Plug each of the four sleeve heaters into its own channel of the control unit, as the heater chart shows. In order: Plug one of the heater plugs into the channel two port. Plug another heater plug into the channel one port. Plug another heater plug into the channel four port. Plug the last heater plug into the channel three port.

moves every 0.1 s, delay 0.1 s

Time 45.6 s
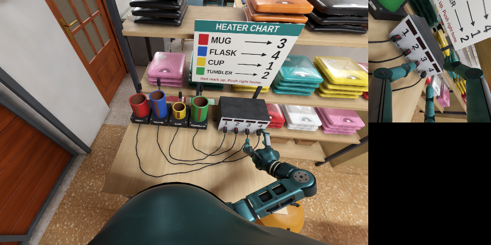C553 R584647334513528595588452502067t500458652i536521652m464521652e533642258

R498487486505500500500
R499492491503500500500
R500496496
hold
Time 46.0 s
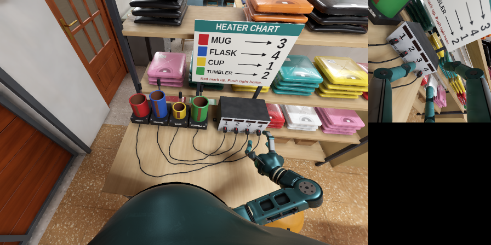C553 R583642329513522597587451499068t500458652i537521652m464521652e532643255

hold
hold
hold
hold
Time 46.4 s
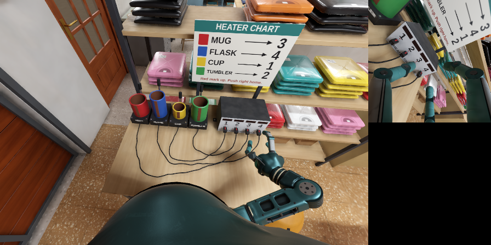C553 R583642329513521597587451499068t500458652i537521652m464521652e532643255

hold
hold
hold
hold
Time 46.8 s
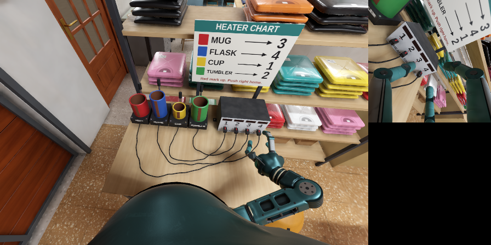C553 R583642329513522597587451499068t500458652i537521652m464521652e532643255

done
